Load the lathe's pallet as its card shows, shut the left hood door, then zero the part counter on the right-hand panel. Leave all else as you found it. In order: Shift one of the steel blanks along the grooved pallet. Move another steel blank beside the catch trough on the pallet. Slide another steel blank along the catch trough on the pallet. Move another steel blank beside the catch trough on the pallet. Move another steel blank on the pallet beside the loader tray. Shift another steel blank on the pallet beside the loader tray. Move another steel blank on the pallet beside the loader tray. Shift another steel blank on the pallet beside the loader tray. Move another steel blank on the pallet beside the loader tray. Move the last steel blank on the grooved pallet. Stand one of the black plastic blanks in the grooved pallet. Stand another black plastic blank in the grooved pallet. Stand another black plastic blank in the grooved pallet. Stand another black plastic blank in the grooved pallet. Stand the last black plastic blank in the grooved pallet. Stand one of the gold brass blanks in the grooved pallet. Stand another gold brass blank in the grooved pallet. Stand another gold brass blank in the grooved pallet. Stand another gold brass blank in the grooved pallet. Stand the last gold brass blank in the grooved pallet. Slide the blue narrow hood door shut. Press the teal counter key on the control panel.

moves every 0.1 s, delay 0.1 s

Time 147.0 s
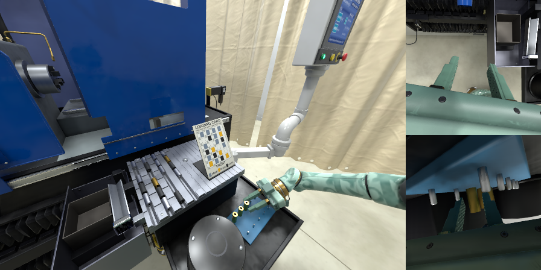C529 R544630334415548480523499403031e618560294 L396543255480586546592500540050e371536182 E477529

R500501500
hold
hold
hold
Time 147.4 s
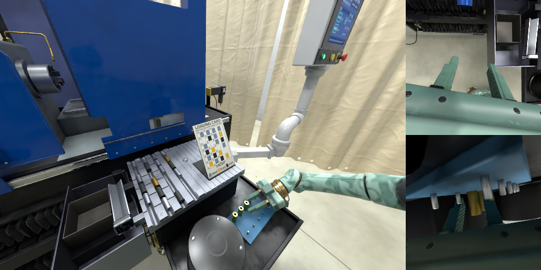C529 R544631334415548480523500403026e618561294 L396543255480586546592500540050e371536182 E477529

hold
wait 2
R500498499
R500494499
R500488500
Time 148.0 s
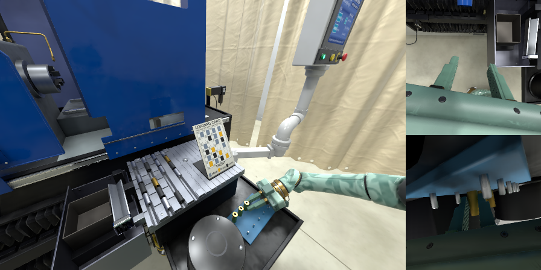C529 R544629334415548480523500403017e618560293 L396543255480586546592500540050e371536182 E477529

R500476500502498499500
R500463499505496498500
R498451497510491496500
R496445495515486494500
